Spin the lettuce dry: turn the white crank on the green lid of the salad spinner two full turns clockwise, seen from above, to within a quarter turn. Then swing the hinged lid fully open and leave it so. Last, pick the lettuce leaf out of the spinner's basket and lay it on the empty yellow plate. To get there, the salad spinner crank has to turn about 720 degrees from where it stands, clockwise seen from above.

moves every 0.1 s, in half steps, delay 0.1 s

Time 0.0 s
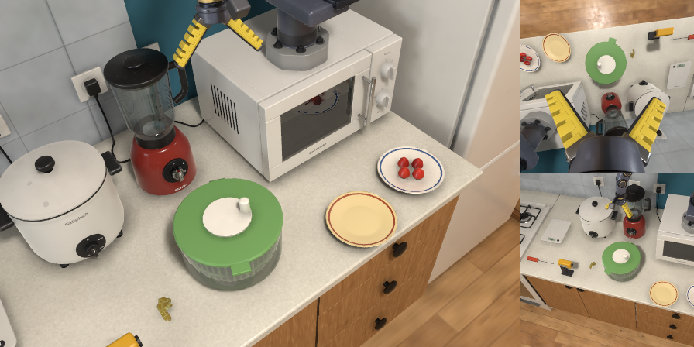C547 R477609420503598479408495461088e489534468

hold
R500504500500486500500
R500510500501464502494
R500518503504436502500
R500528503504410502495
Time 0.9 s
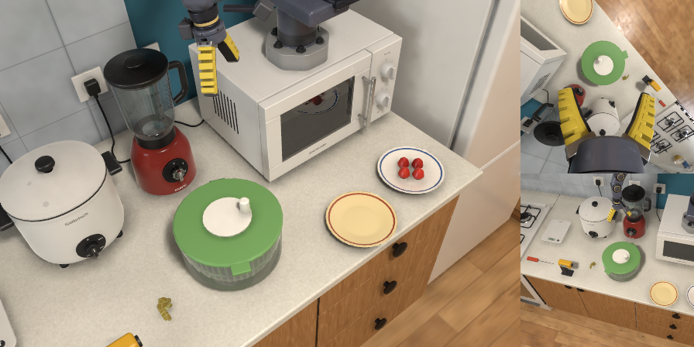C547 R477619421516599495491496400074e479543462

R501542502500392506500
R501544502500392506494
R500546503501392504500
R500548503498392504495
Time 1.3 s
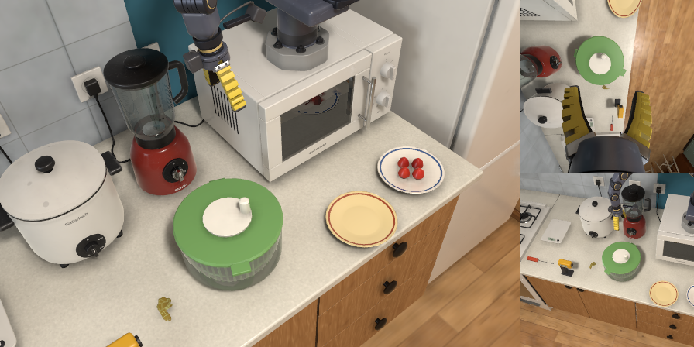C547 R477628421513599506559497420066e480548456

R500548503497392503500
R501552504497392503494
R501554504496392501500
R500556503496392501494
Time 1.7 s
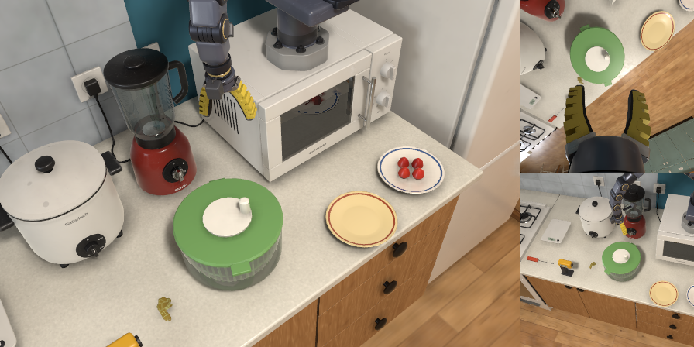C547 R477641422503599510600497499058e483557451

R501558502496392501500
R501560502496392498500
R500562503496392498500
R501566504497392497500
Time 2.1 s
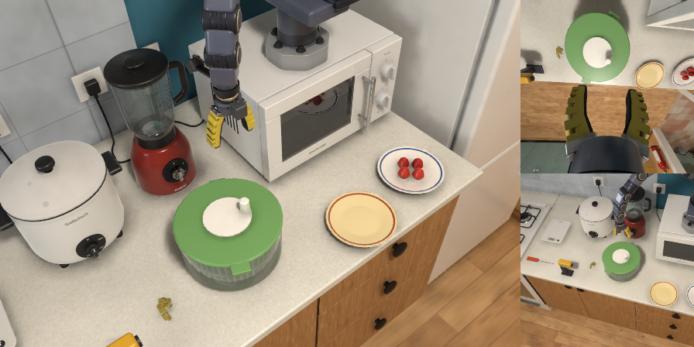C547 R477652422497600507576498565054e484563449

R501568504497392497500
R498568501496392495500
R500570503499392496500
R501574504499392496500
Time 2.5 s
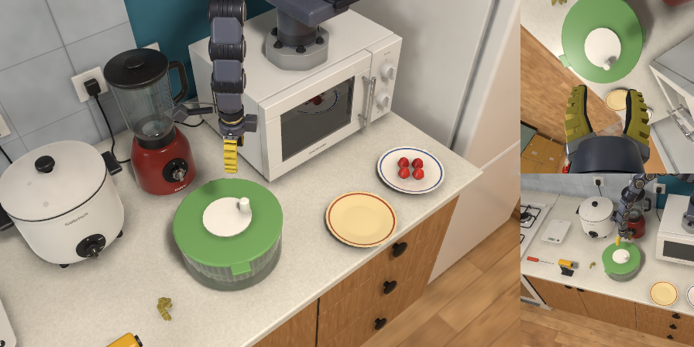C547 R477667423497600501504499600054e483574447

R501574504499392496500
R498576501500394497500
R500564503502412496500
R503546503502438496500
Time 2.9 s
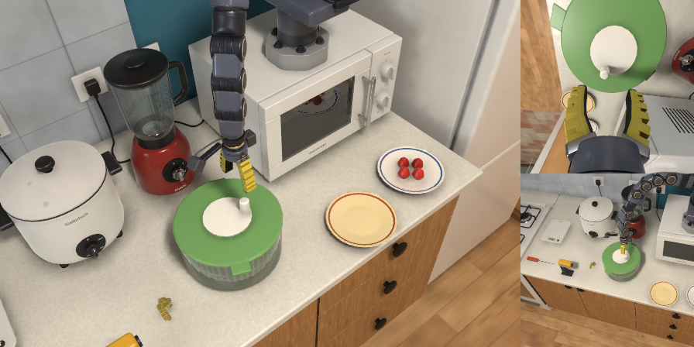C547 R477684423499600500432499573054e482588445

R500524500500464500500
R500508500
R500502500
R499500498500500500500
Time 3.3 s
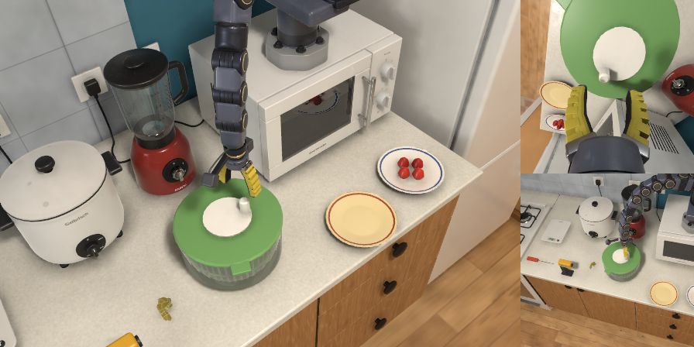C547 R477689424500600500417500556054e483594443

hold
R500500500
R503510500500500500495
R506528498
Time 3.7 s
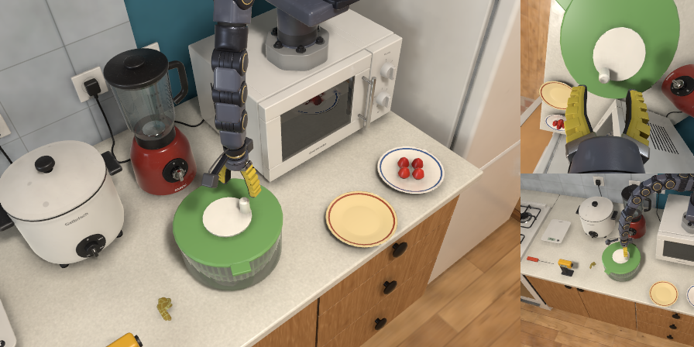C547 R477689424500600500417500556051e483595443

R507544496500500500493
R506552495
R506552498499500498494
R503546500
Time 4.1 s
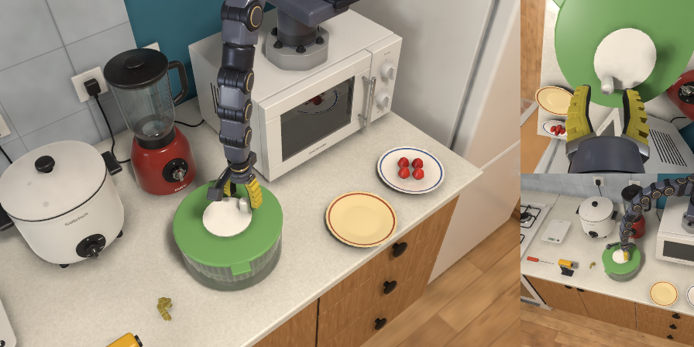C547 R478699423500600500417500556043e486602440

R500536500500500500484
R501524502e495522491
R500512500
R500504500
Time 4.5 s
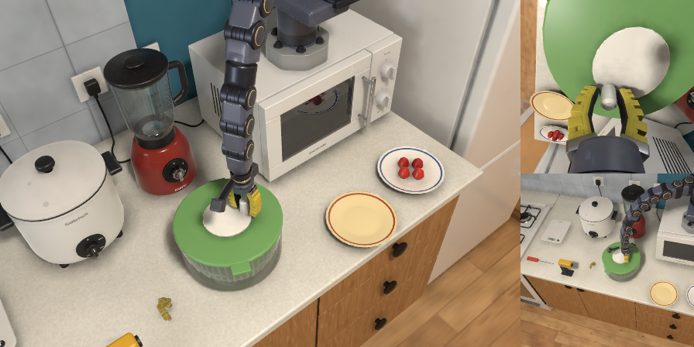C547 R479706423500600500417500556028e486610438

hold
R500500500500500500472
hold
hold
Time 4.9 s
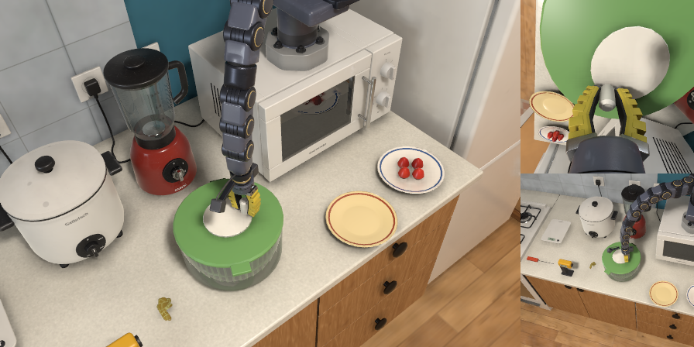C547 R478706423500600500417500556019e486610438

hold
hold
R504504505
R506504510
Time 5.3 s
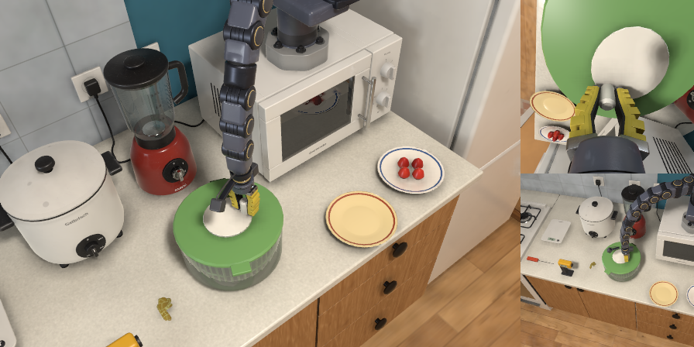C547 R478706423500600500417500556017e486610438

R511504522
R512504529
R512504529
R508504522502500499522
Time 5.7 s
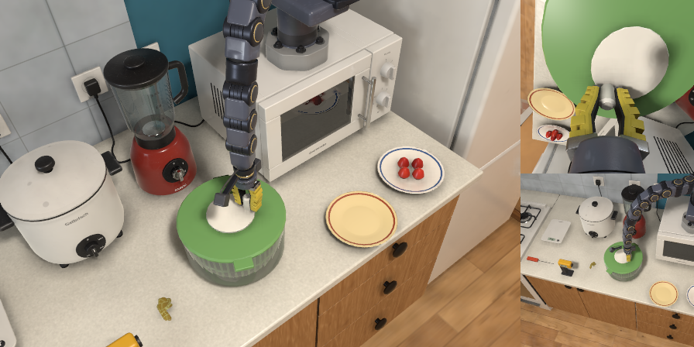C547 R480706427500600499417500556016e486609439

R506504513
hold
hold
hold
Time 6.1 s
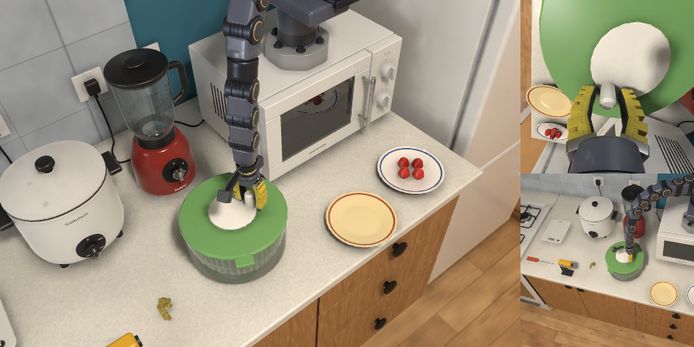C547 R481706429500600500417500556033e486609440

hold
hold
hold
R497504500500500500492
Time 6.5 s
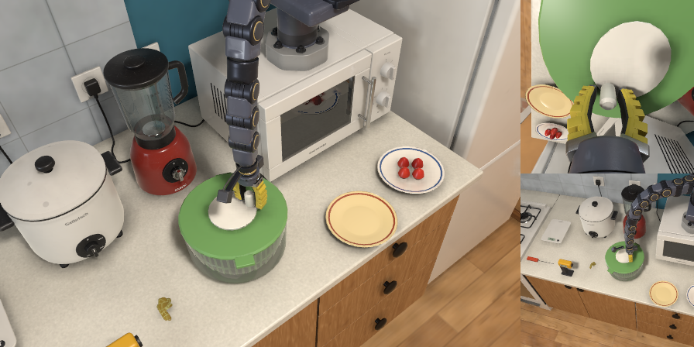C547 R481706429500600500417500556032e486609440

R497506500500500500488
R499508498
R499508498500500500477
R500506500
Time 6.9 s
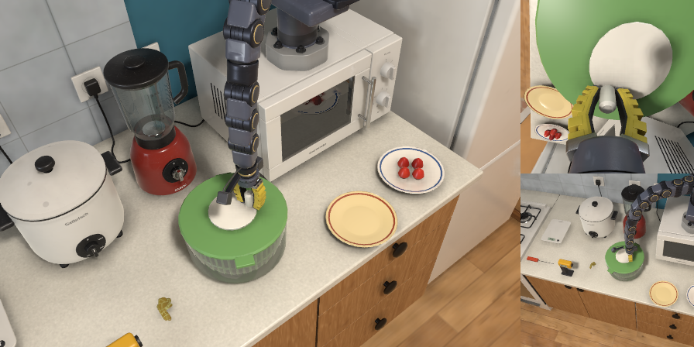C547 R481707429500600500417500556022e486610440

R500506500500502500500
R500508497500508500500
R500508494500516500500
R502508490500528500500
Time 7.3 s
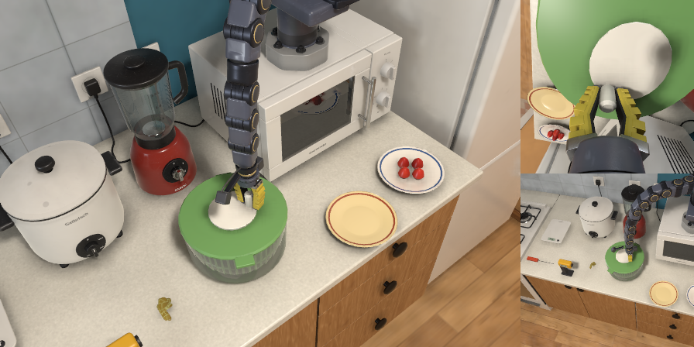C547 R481707428500600500419500559018e486610440

R503508485500540500500
R502508477500554500500
R501508473498568501500
R497508469498580501500
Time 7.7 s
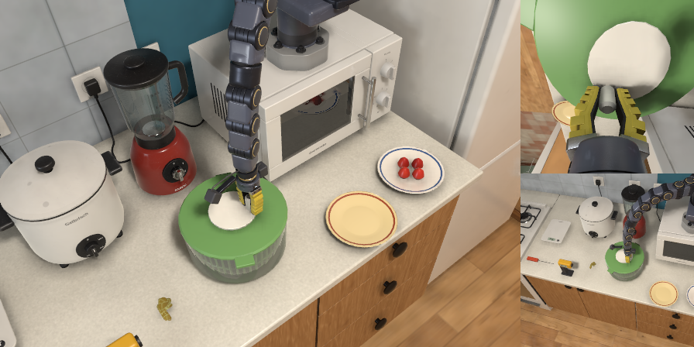C547 R481707425501600500445500583017e488611439

R493508467500590500500
R484508466500598500500
R479508468500606500500
R471508475498610501500
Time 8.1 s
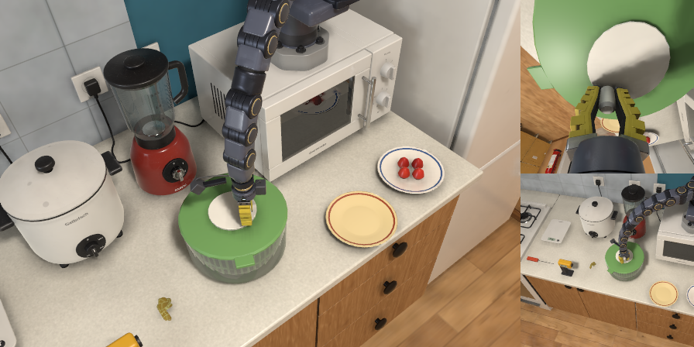C547 R479707418500600500513500599016e491614438

R466508482498610501500
R464508488500610500500e479520500
R462508498500610500500e466510497
R461506507500610500500e466506503
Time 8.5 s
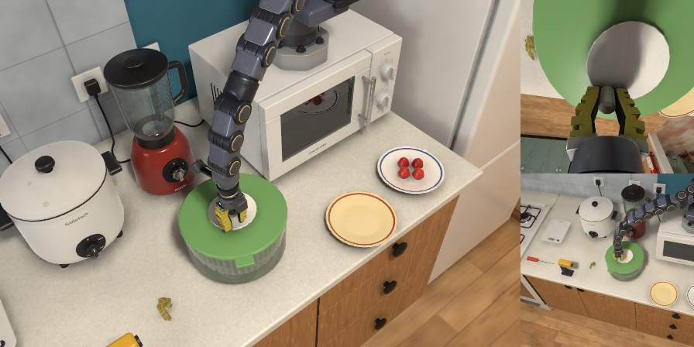C547 R471707414500600500582500557016e490618438

R463506515500610500500e470508507
R467508523500612500500e472502510
R473508530500612500500
R479506537502610499500e486500517
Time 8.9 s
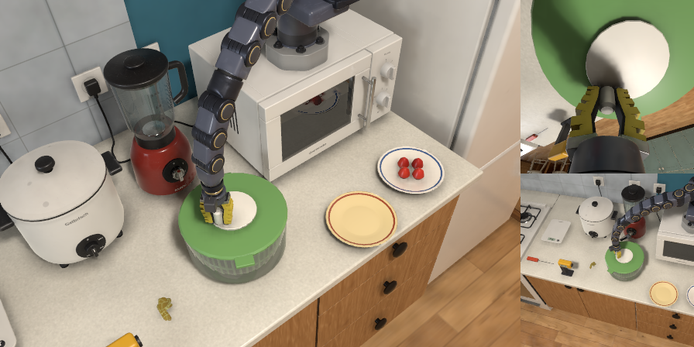C547 R463707418500600499597500476016e484618439

R487506540502610499500e490498519
R496506542502610499500
R505506543502610499500
R515506542502610499500e503492519
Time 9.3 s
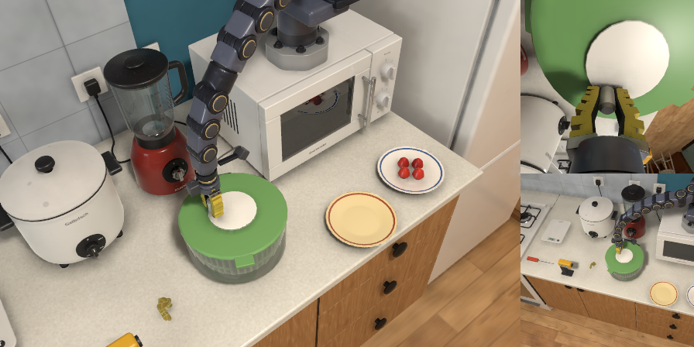C547 R460707427500600499537499407015e482617445

R522506539502610499500e493484514
R528506534502610499500e495484512
R536506527500608500500e503488510
R540506519500606500500e510490505
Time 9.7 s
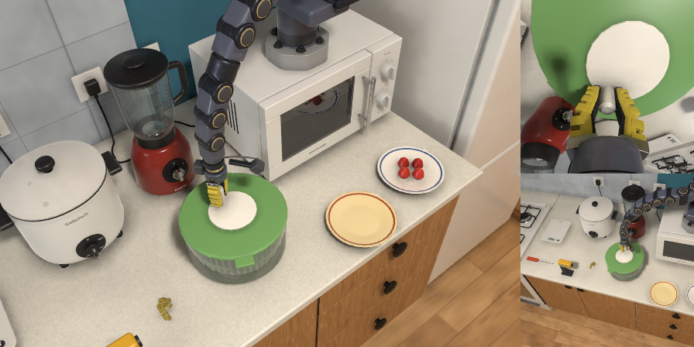C547 R465707433499600500464500407015e482614447

R543504511499606498500e514494501
R543504501499604498500e517496496
R542504494499604498500e522500492
R537504487500596500500e524502488
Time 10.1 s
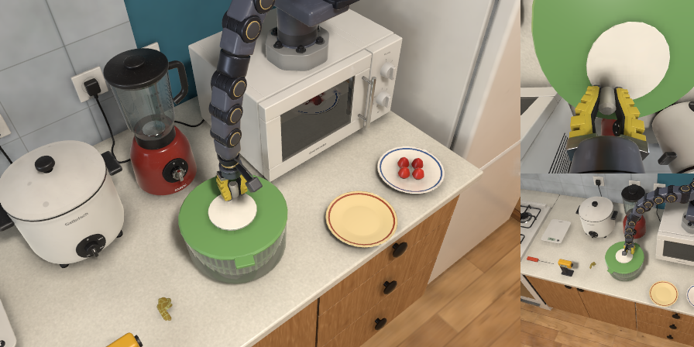C547 R473707435500600500408500461015e484612448

R533504483500588500500e524504485
R525504484500572500500e524506488
R518504484500560500500e526508491
R514504488500542500500
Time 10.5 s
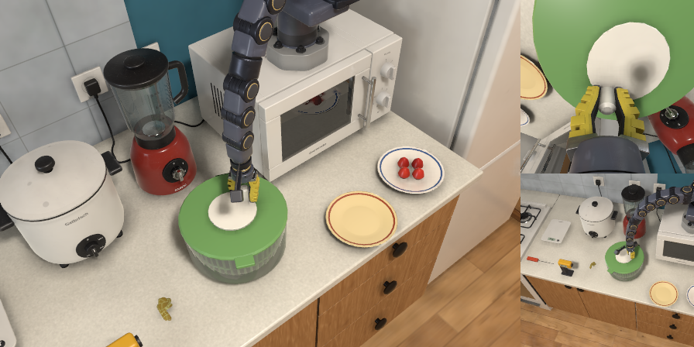C547 R479707432500600500403500523015e489612446

R509504492500528500500
R506504495500514500500
hold
hold
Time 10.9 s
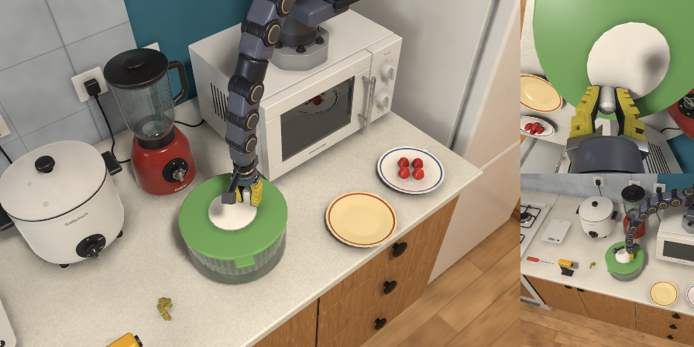C547 R480707430500600500409500541015e493613446

hold
R503502500
R503498500500500500539
R503490500
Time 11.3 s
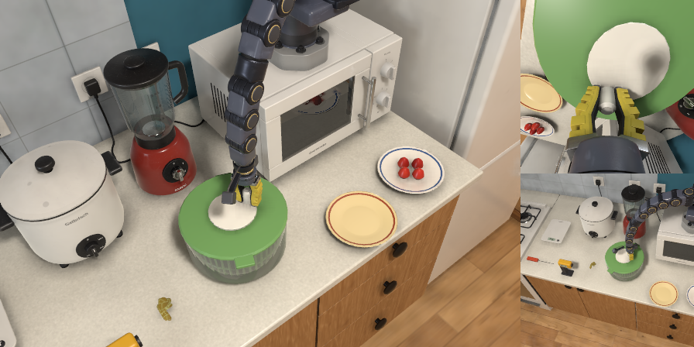C547 R480707430500600500409500541015e493613446

R502484499500494500538e495484504
R500488500500470500500e489484499
R500496500500442500500e482488494
R499498498500414500500
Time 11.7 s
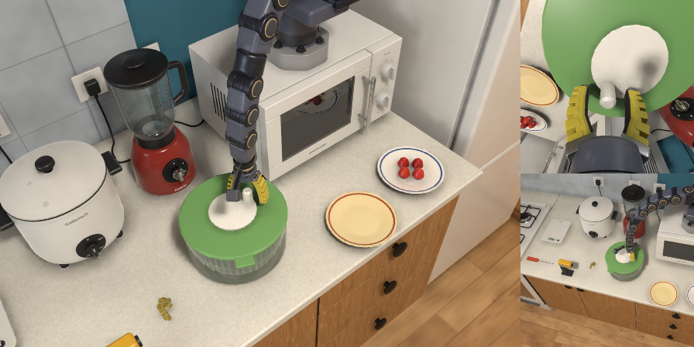C547 R480705430500600500402500519050e491610446

R501500502500394500500
R501500502500388500500
R498500501500388500500
R500500503502386499500
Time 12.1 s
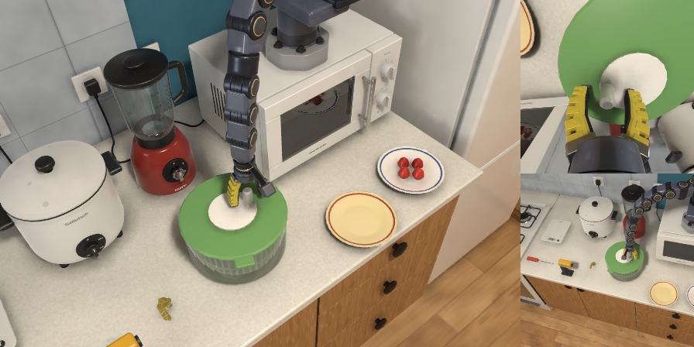C547 R480705430500600500414500450050e487608444

R500500500500386500500
R500500500500386500500
R500500503502386499500
R500498503502386499500
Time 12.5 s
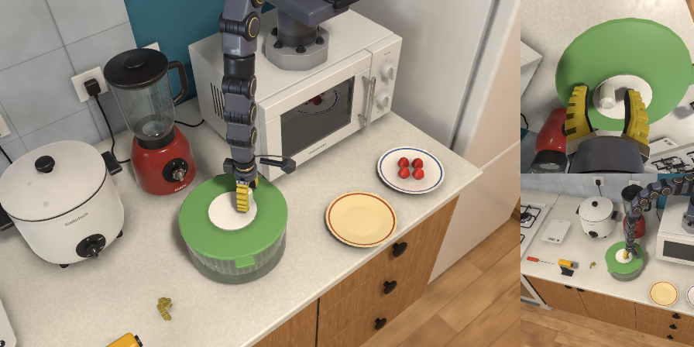C547 R480705430500600500483500401050e484608441

R500498500500384500500
R502500499500384500500
R502500499500386500500
R499500498500386500500
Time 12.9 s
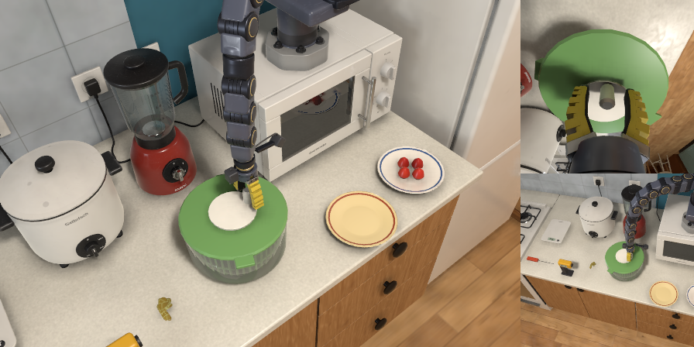C547 R480705431500600500565500424050e483607440

R499500498500384500500
R500500500500386500500
R500500500500386500500
R500500500500384500500
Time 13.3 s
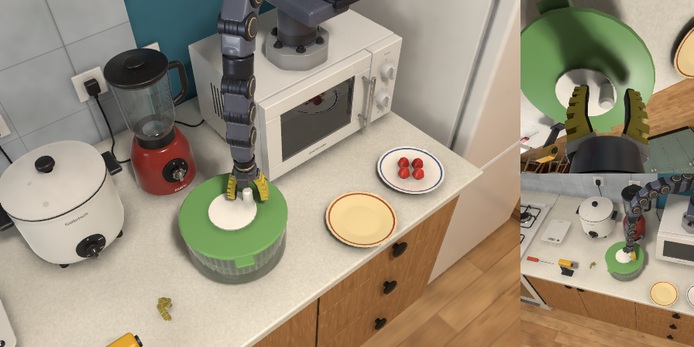C547 R480705431500600500600500500050e483607440

R500500500500384500500
R500500500500384500500
R500500500500386500500
R500500500500386500500
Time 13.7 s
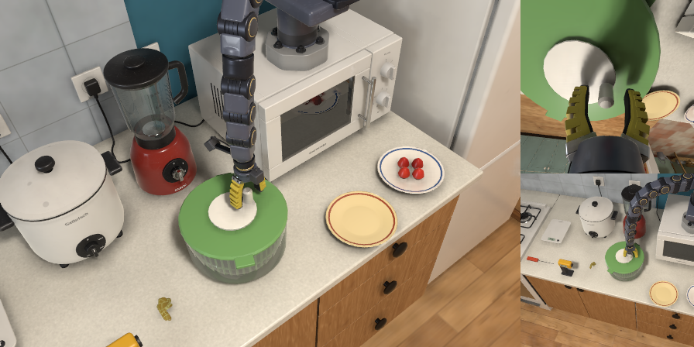C547 R480705431500600500564500577050e483607440

R500500500500384500500
R500500500500384500500
R500500500500384500500
R500500500500386500500
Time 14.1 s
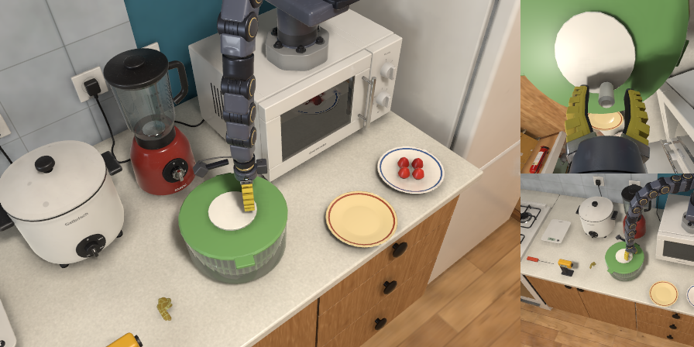C547 R480705431500600500482500598050e483607440

R500500500500388500500
R500500500500404500500
R500500500500426500500
R500500500500458500500
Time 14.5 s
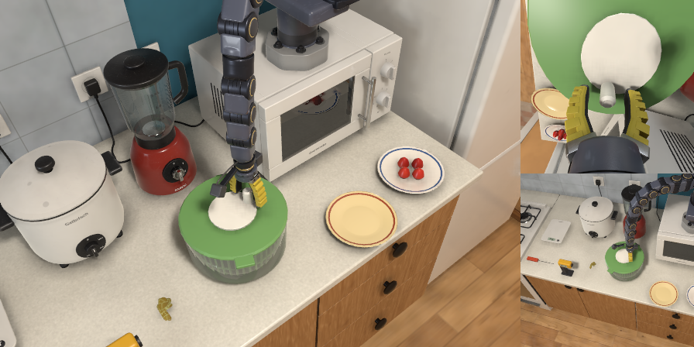C547 R480705431500600500419500559050e483607440

hold
hold
R499508498500500500474
R497516500500500500470
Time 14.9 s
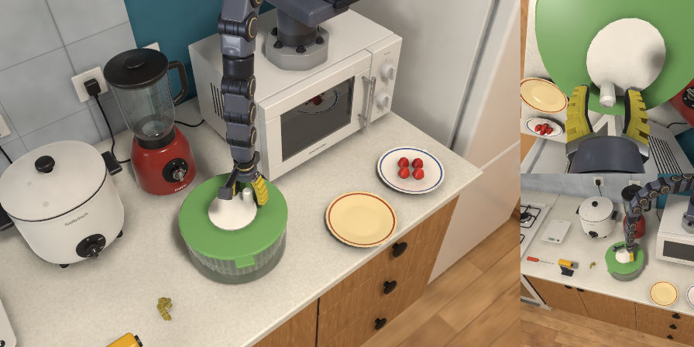C547 R480705430500600500412500548050e483607440

R498516501
R500512500500502500473
R500506500
hold
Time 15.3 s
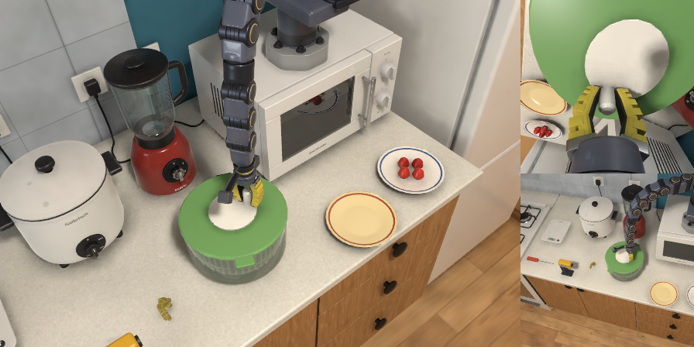C547 R480707430500600500413500549018e484610440

hold
hold
R502510499500506500500
R503510497500516500500
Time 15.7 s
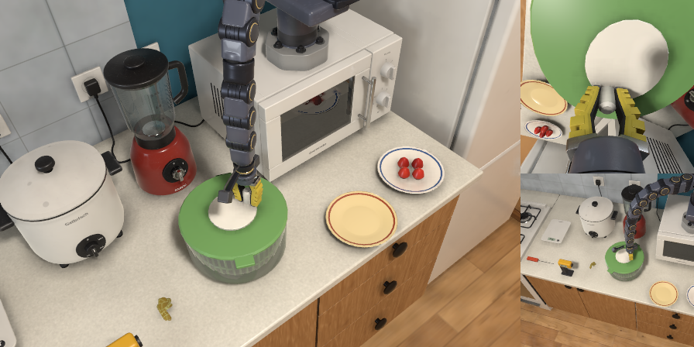C547 R480707430500600500413500549016e483609440

R506510492500530500500
R508510488500542500500
R510508484500554500500
R509508479500566500500
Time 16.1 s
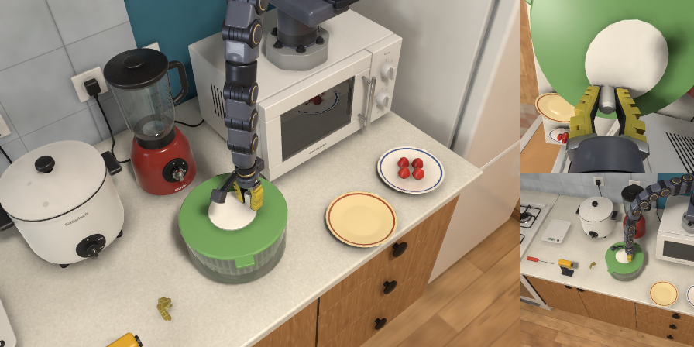C547 R481707428500600500429500570016e485610439

R509510474500580500500e530518495
R505510469500592500500
R500508466500602500500
R493508464500610500500
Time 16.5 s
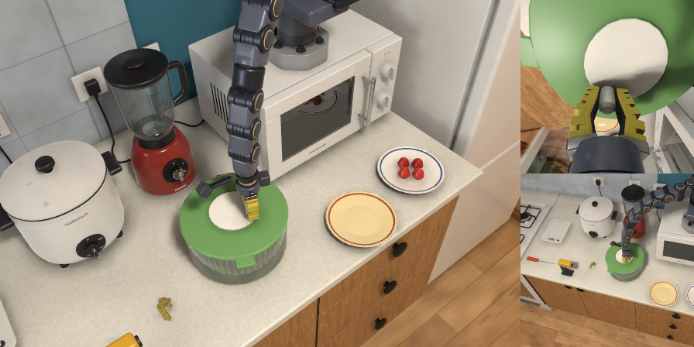C547 R481707421500600500484500599016e490612438

R487510466500612500500
R480508470500612500500
R472508479500612500500e496528498
R469508485497612500500e478518495
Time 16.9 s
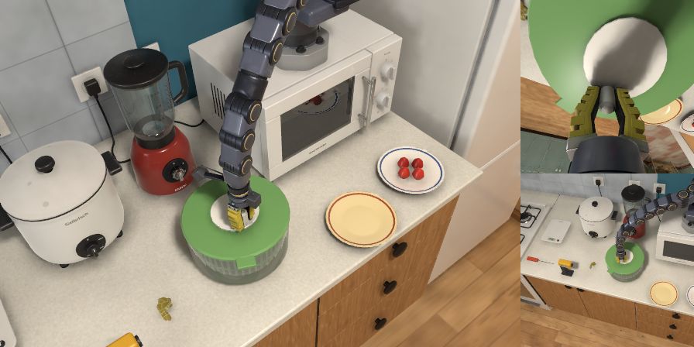C547 R476707415500600501564500577016e494617437

R467508492499614498500e469514497
R465508498500612500500e467510499
R462508508500614500500e470508505
R465508517498614501500e472506510
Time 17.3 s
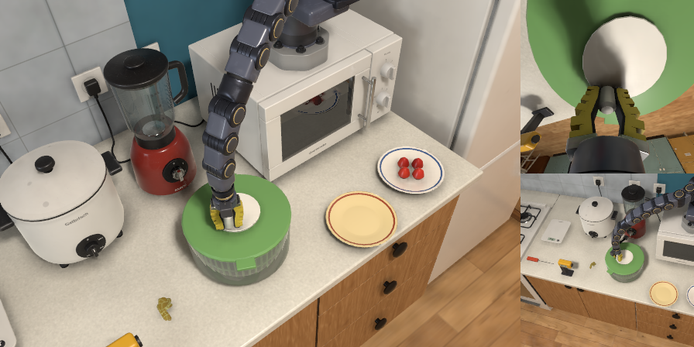C547 R467707414500600500600500491016e486619438

R470508523498612501500e480506514
R474508528500612500500e482504516
R480508532500612500500
R486508536498614501500
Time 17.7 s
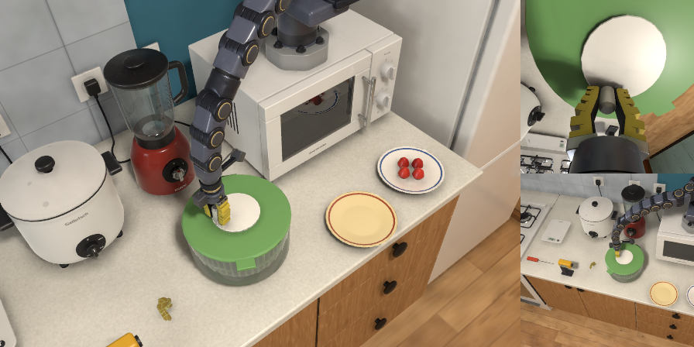C547 R463707420501600501568500426016e483618440

R494506539498614501500e501498520
R502506540500614503500e503496519
R512506539501614502500e501492517
R520506536500614500500e500490516
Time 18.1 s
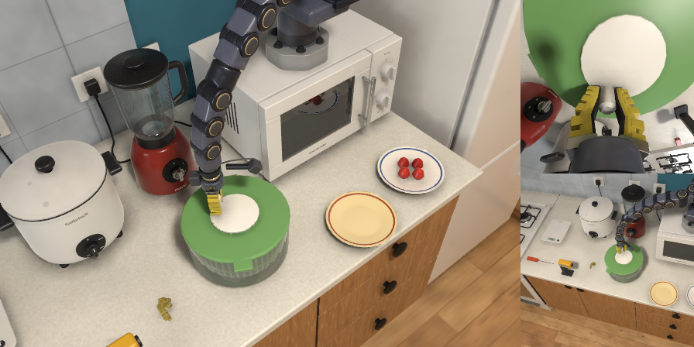C547 R463707429500600500478500403016e483616445

R526506528500610500500e502490512
R531506524500610500500e504490507
R533506514500608500500e511494504
R536506509500608500500e518498500
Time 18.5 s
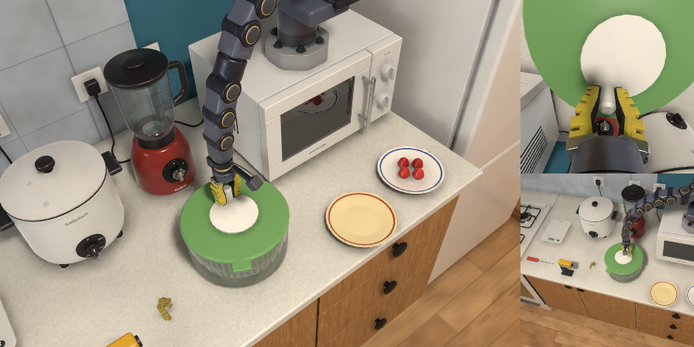C547 R469707433500600500419500442016e484613447

R533506501500600500500e516500494
R529506497500590500500e511500491
R523506493500576500500e514504491
R518506493500562500500
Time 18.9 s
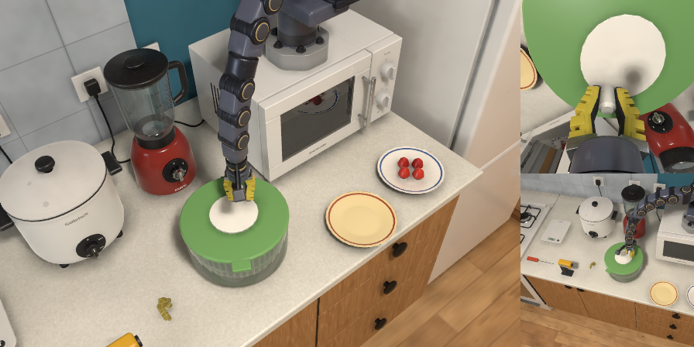C547 R477707432500600500401500510016e488612447

R512506495500546500500
R507506499500530500500
R503506500500516500500
hold
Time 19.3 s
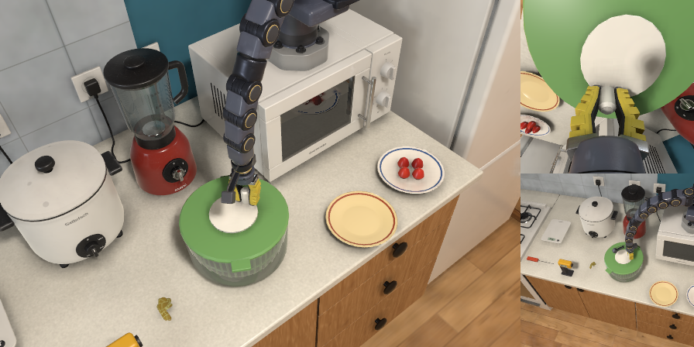C547 R479707431500600500408500539016e492613446

hold
R500502503
R501498504e494496500
R505498509e491492502
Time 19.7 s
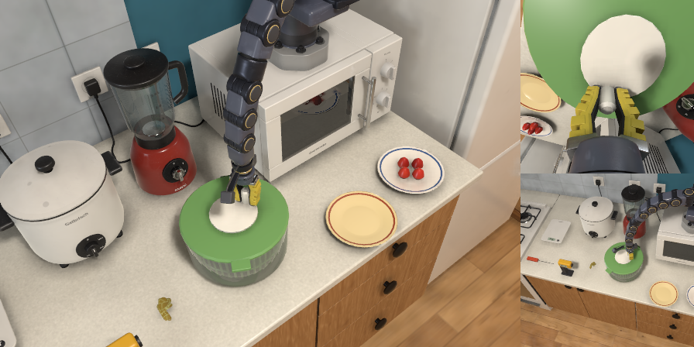C547 R479707431500600500408500540016e493613446

R509498514e495492504
R513500515e500494506
R513498515502502499539e501494507
R509492508e501490507
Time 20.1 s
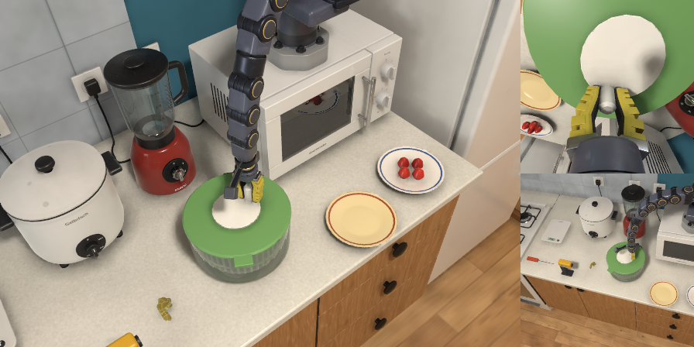C547 R481707433500600500409500540017e491612447

R502482499500496500500e497484505
R499472498500474500500e484472506
R499466498498448501500e470462505
R500458487494430500500e464456504
